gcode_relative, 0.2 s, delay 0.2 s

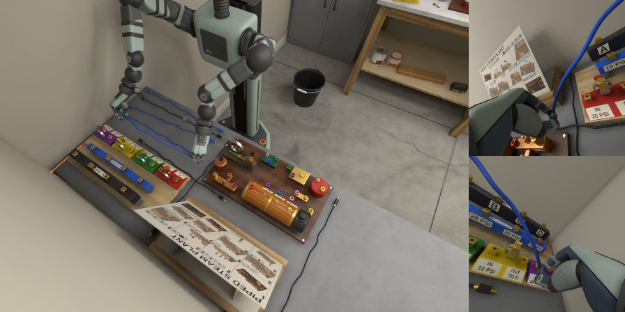R 598 -196 135, 26 11 -96, 89 -42 19, 2, tips 13 30 105, 14 51 106, 5 38 53, -9 36 46. L 589 227 130, 27 -10 -96, -84 -51 -19, 3, tips 12 -29 104, 13 -50 106, 5 -38 53, -9 -36 46. Base. Camera 897 677 994, -40 -32 -86, -57 82 -5

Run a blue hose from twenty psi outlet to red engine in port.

T1 G91 G1 X2.5 Y27.1 Z8.2 A6.6 B-2.5 C-3.0 S0.0
T2 G91 G1 X4.1 Y3.8 Z8.6 A-6.7 B-3.3 C3.0 S0.0
